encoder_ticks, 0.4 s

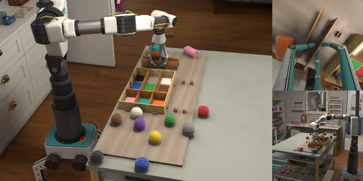R joints 98 1 -113 64 -75 72 -21, 564 137 39, 0 1 -100, -15 -99 0, 25, tips 0 -18 199, 16 10 199, -16 10 199. Torso joints 325. Base. Camera 668 -1788 1158, -11 82 -56, 99 10 -4
3167,2055,760,2779,1200,2862,1806,25,0,-18,199,16,10,199,-16,10,199,325,0,0,2048

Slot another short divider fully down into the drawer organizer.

3168,2055,760,2779,1200,2862,1806,13,0,-10,199,11,7,199,-11,7,199,325,0,0,2048
